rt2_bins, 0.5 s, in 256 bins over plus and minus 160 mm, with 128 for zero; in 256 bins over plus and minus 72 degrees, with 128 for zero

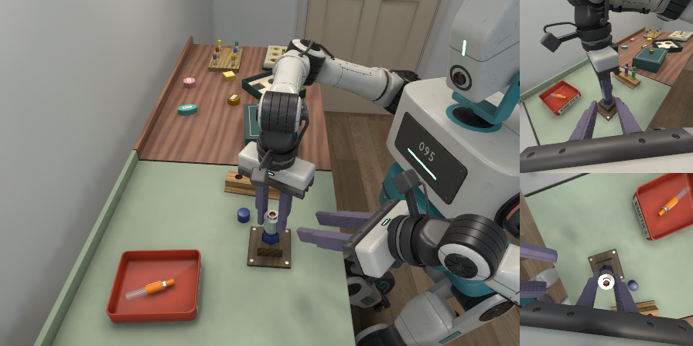R 478 14 89, 0 0 -100, 71 -71 0, 32. L 430 99 158, 40 -71 -57, -87 -49 0, 42. Base. Camera 646 462 654, -22 -71 -67, -96 27 3

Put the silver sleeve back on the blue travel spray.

0 128 128 122 128 128 123 208 128 128 128 128 128 128 171 128 128 128
